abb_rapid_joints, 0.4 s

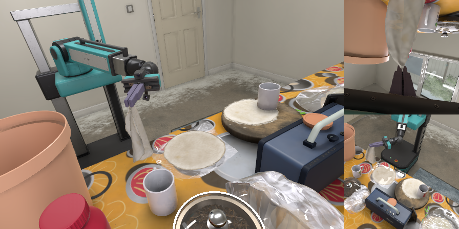R joints -26 83 54 -93 -62 -82, 779 94 995, 81 -58 -2, 58 81 0, 2. Torso joints 552. Camera 1330 -21 1246, -79 35 -50, 47 87 -12
MoveAbsJ [-26.1,82.8,53.9,-92.8,-61.7,-82.2], vmax, fine, tool0;
g_MoveTo 1.7;
Set_torso [551.6];

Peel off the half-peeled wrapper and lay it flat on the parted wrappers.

MoveAbsJ [-24.2,83.6,16.5,-94.5,-48.7,-82.1], vmax, fine, tool0;
g_MoveTo 0.0;
